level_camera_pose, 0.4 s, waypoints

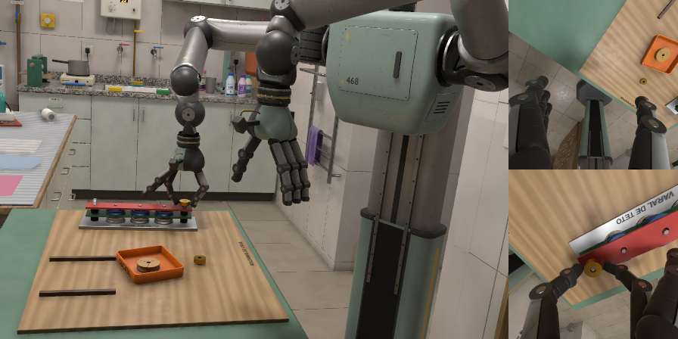R -145 446 1385, 0 100 0, -98 0 21, 31, tips 0 -25 145, 23 102 129, 0 23 147, -23 103 129. L 44 264 956, 0 100 0, -71 0 71, 126, tips 0 76 145, 23 -74 147, 0 -74 147, -23 -74 147. Base. Camera 527, 2 24 97, 100 -9 0
R464611596500600500402500521031t500500500i500500500m500500500r500500500 L511566489500600500429500571126t500500500i500500500m500500500r500500500 B500500500

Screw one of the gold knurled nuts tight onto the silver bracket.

R464612596500600500411500545021t500505500m500495500r500499500
